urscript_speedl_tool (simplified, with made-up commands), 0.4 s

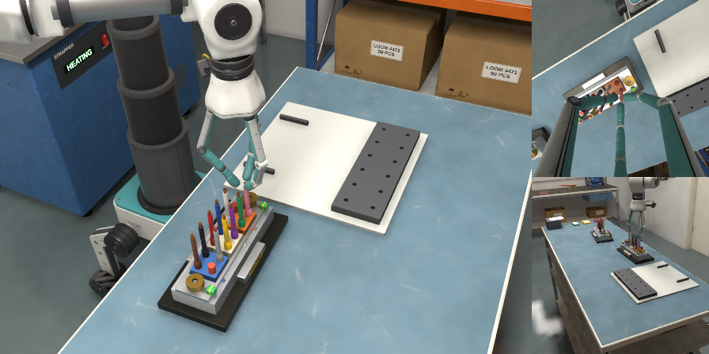R -66 615 675, 0 100 0, 99 1 10, 10, tips 0 -11 199, 10 6 199, -10 6 199. Base. Camera 754, -3 67 74, 100 5 0

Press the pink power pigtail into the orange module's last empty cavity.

speedl(in_tool([0.002, 0.000, -0.045, 0.00, 0.00, 0.00]), a=5)
rq_move(239)
set_thumb([0.000, 0.000, 0.000])
set_index([0.000, 0.000, 0.000])
set_middle([0.000, -0.003, 0.000])
set_base([0.000, 0.000, 0.000])
